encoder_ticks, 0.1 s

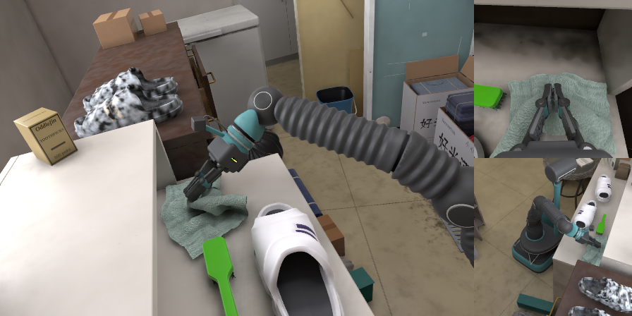R joints -62 23 52 47 71 123, 236 666 903, -38 76 -53, 89 45 0, 3. Torso joints 56. Camera -305 461 1335, 82 15 -55, 5 -98 -19
1347,2306,2636,2585,2858,3451,3,56

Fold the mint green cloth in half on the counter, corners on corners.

1342,2302,2666,2588,2836,3434,6,56
